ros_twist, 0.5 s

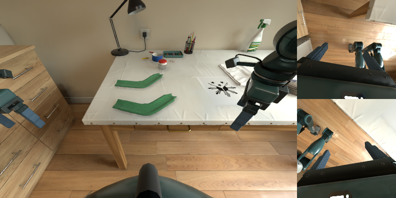R 352 -278 889, 0 1 -100, 79 -62 -1, 110. L 338 394 856, 1 -14 -99, -10 -98 14, 110. Base. Head 0 41. Camera 113 0 1157, 75 0 -66, 0 -100 0

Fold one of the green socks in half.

right_twist: {linear: {x: 0.000, y: 0.000, z: 0.000}, angular: {x: 0.00, y: 0.00, z: 0.00}}
right_gripper: {position: 0.110}
left_twist: {linear: {x: 0.005, y: -0.070, z: -0.007}, angular: {x: -0.12, y: -0.04, z: -0.39}}
left_gripper: {position: 0.110}
cmd_vel: {linear: {x: 0.000, y: 0.000}, angular: {z: 0.000}}
head: {pan: 0.00, tilt: 0.00}
